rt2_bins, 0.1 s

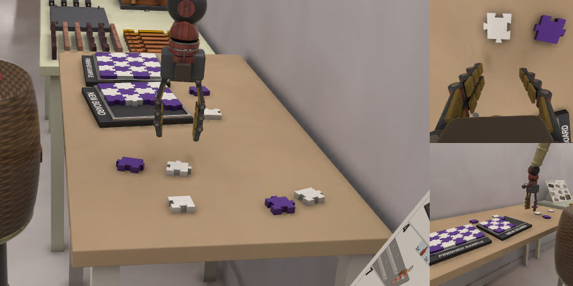R 486 -132 68, 0 1 -100, -97 25 0, 67. Base. Camera 59 -1533 659, 32 86 -39, 95 -31 9

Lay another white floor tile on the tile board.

0 125 112 123 128 128 125 125 128 128 128
